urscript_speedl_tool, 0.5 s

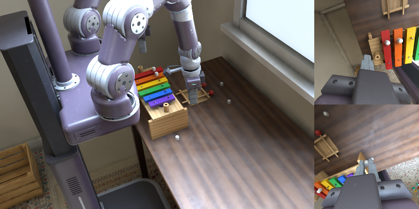R 54 840 991, 2 100 0, 11 0 -99, 15. L -146 810 1331, 0 100 0, -6 0 -100, 0. Base. Camera 1743, -7 65 76, 100 10 0

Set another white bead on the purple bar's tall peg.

speedl(in_tool([-0.141, -0.127, -0.045, 0.00, 0.00, 0.00]), a=5) # right
rq_move(255) # right
speedl(in_tool([0.000, 0.000, 0.000, 0.00, 0.00, 0.00]), a=5) # left
rq_move(255) # left
set_base([0.000, 0.000, 0.000])
